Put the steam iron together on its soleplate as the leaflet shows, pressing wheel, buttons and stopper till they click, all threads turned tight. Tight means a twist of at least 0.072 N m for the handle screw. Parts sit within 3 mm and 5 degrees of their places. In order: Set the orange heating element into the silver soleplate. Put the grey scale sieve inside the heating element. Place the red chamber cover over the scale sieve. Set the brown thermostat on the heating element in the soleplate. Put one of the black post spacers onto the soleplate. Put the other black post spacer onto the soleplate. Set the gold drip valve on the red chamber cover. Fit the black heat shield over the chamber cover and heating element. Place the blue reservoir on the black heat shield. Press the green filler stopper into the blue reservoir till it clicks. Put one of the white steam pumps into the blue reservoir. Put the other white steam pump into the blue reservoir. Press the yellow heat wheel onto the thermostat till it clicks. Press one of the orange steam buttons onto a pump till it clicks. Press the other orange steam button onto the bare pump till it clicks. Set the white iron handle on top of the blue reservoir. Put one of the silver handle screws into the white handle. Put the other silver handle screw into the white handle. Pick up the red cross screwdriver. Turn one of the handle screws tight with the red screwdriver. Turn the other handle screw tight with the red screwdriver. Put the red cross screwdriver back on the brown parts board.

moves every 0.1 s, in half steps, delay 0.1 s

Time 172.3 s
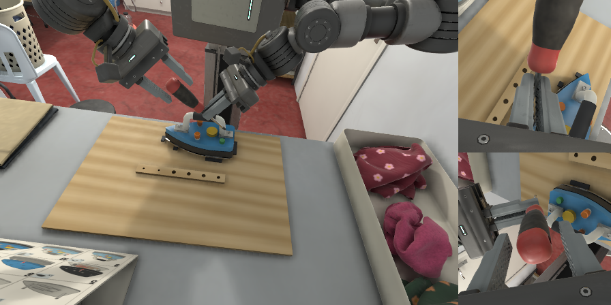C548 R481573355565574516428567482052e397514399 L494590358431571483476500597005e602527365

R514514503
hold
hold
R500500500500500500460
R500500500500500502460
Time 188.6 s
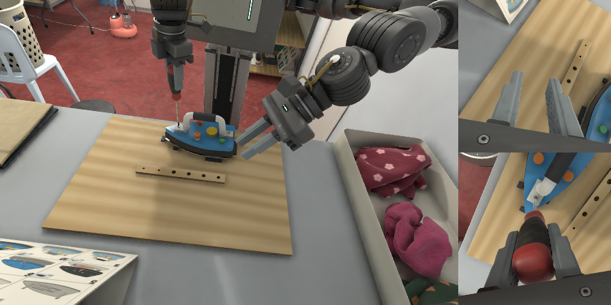C548 R472589385500600500564500423029e428479408 L514584327431571483476500597026e615526371

R498506502
hold
hold
R500504500502550500500
R500504502502598500500e496508492
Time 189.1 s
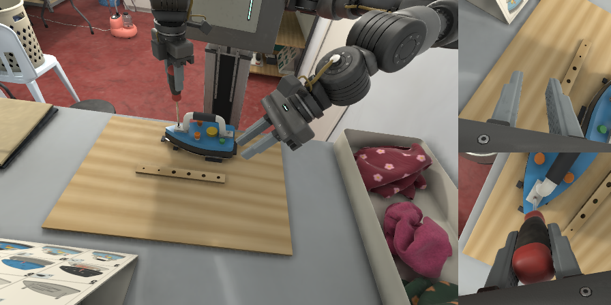C548 R472589385500600499565500424029e428479408 L514584327431571483476500597026e615526371

R500504502502632500500
R502504502500638500500
R502504502502638500500e492514490
R502504502502640500500
R502504502502638500500e492512492
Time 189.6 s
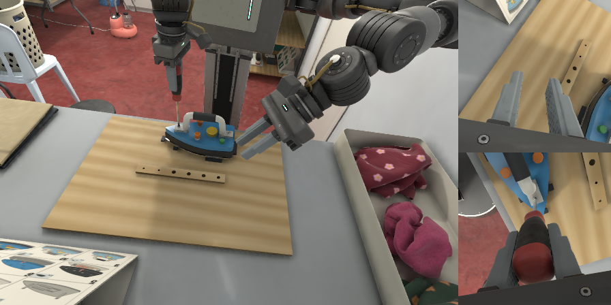C548 R473589386500600500466500406029e427481406 L514584327431571483476500597026e615526371

R502504500500638500500
R502504500500636500500e492514490
R502504500500638498500
R502504498502640498500e490514492
R500504498502640498500
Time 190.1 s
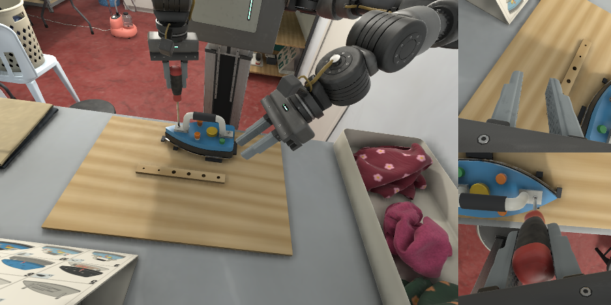C548 R473590386500600500401499488029e425484405 L514584327431571483476500597026e615526371

R500504498502640498500
R500504498500640500500e490514490
R500504498500640500500
R500504498500638500500e494512492
R498504498500640500500
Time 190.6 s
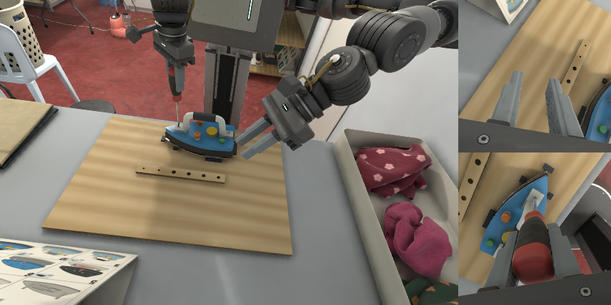C548 R473590385500600500446500584029e423487403 L514584327431571483476500597026e615526371

R498504498500638500500e490512492
R498504498500640500500
R496504500500638500500e490512494
R496504500500638500500
R496504500500630500500e490510496
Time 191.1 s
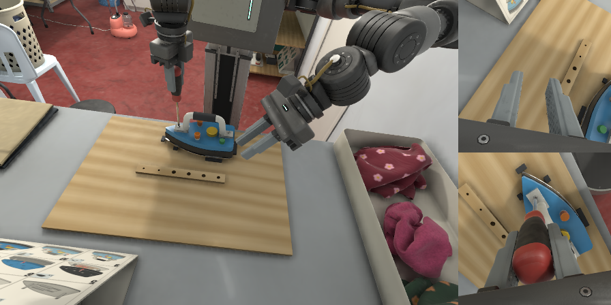C548 R473590385500600500542500591029e421489402 L514584327431571483476500597026e615526371

R498496500500590500500
R498490500500534500500
R500490500500462500500
R502494500498406500500
R504498500498374500500e508486506
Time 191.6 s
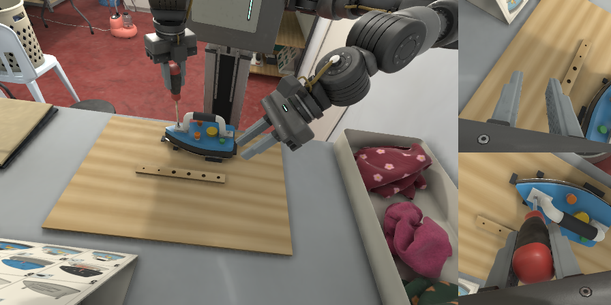C548 R472588385500600500576500566029e419490402 L514584327431571483476500597026e615526371

R502498500500366500500
R502498502500364500500e512484508
R502500502500364500500
R502500502498364500500
R502500502500364500500e510488508
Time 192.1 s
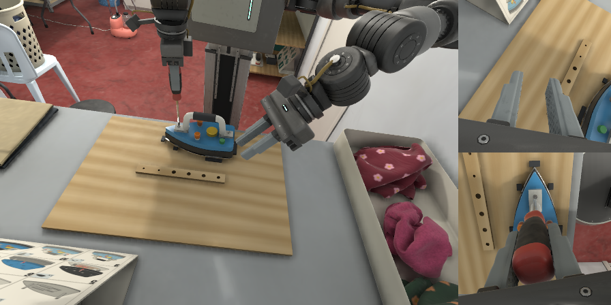C548 R473588385500600500488500599029e421487403 L514584327431571483476500597026e615526371

R502500502500362500500
R500498502500364500500
R500498504500364500500e508486508
R498498504500364500500
R498500504500362500500e510486508
